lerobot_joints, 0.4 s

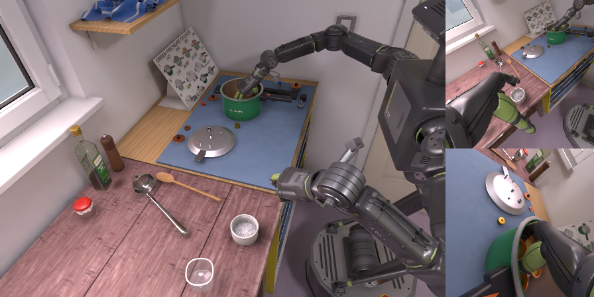R joints 94 55 -105 79 91 -41 -11, 610 -331 87, 9 -15 -98, 84 55 0, 48, tips 15 15 125, 23 78 125, 6 78 125, -10 43 56, -22 42 51. L joints 51 76 -17 100 110 -91 2, 404 351 281, -17 -30 -94, -86 50 -1, 96, tips 15 12 123, 23 -106 124, 6 -106 125, -10 -40 66, -21 -39 60. Torso joints 448. Base. Camera 474 849 877, 17 -72 -67, -98 -16 -7
{"right_j1.pos": 94.2, "right_j2.pos": 55.1, "right_j3.pos": -104.8, "right_j4.pos": 79.3, "right_j5.pos": 91.1, "right_j6.pos": -41.3, "right_j7.pos": -11.2, "right_grip.pos": 50, "right_thumb_x.pos": 14.6, "right_thumb_y.pos": 14.7, "right_thumb_z.pos": 124.6, "right_index_x.pos": 23.5, "right_index_y.pos": 78.4, "right_index_z.pos": 125.4, "right_middle_x.pos": 6.3, "right_middle_y.pos": 77.8, "right_middle_z.pos": 125.3, "right_ring_x.pos": -10.4, "right_ring_y.pos": 43.1, "right_ring_z.pos": 55.7, "right_little_x.pos": -22.0, "right_little_y.pos": 41.7, "right_little_z.pos": 50.8, "left_j1.pos": 51.1, "left_j2.pos": 75.6, "left_j3.pos": -16.6, "left_j4.pos": 100.2, "left_j5.pos": 109.8, "left_j6.pos": -90.6, "left_j7.pos": 1.7, "left_grip.pos": 100, "left_thumb_x.pos": 15.1, "left_thumb_y.pos": 12.3, "left_thumb_z.pos": 123.0, "left_index_x.pos": 23.2, "left_index_y.pos": -105.6, "left_index_z.pos": 124.3, "left_middle_x.pos": 5.9, "left_middle_y.pos": -106.3, "left_middle_z.pos": 125.3, "left_ring_x.pos": -9.9, "left_ring_y.pos": -40.2, "left_ring_z.pos": 66.0, "left_little_x.pos": -21.1, "left_little_y.pos": -39.0, "left_little_z.pos": 59.9, "t1.pos": 448.4, "forward.pos": 0.0, "left.pos": 0.0, "turn_left.pos": 0.0}

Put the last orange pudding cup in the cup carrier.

{"right_j1.pos": 91.7, "right_j2.pos": 54.9, "right_j3.pos": -104.9, "right_j4.pos": 78.9, "right_j5.pos": 89.9, "right_j6.pos": -38.9, "right_j7.pos": -10.9, "right_grip.pos": 35, "right_thumb_x.pos": 15.9, "right_thumb_y.pos": 26.9, "right_thumb_z.pos": 122.7, "right_index_x.pos": 22.7, "right_index_y.pos": 71.6, "right_index_z.pos": 124.6, "right_middle_x.pos": 6.3, "right_middle_y.pos": 72.3, "right_middle_z.pos": 124.3, "right_ring_x.pos": -10.7, "right_ring_y.pos": 43.4, "right_ring_z.pos": 55.5, "right_little_x.pos": -21.5, "right_little_y.pos": 41.7, "right_little_z.pos": 50.8, "left_j1.pos": 51.0, "left_j2.pos": 75.6, "left_j3.pos": -16.6, "left_j4.pos": 100.2, "left_j5.pos": 109.8, "left_j6.pos": -90.5, "left_j7.pos": 1.7, "left_grip.pos": 100, "left_thumb_x.pos": 15.0, "left_thumb_y.pos": 12.0, "left_thumb_z.pos": 123.1, "left_index_x.pos": 22.6, "left_index_y.pos": -105.7, "left_index_z.pos": 124.2, "left_middle_x.pos": 5.5, "left_middle_y.pos": -106.3, "left_middle_z.pos": 125.3, "left_ring_x.pos": -10.1, "left_ring_y.pos": -40.3, "left_ring_z.pos": 65.7, "left_little_x.pos": -20.9, "left_little_y.pos": -38.6, "left_little_z.pos": 59.9, "t1.pos": 448.5, "forward.pos": 0.0, "left.pos": 0.1, "turn_left.pos": 0.0}
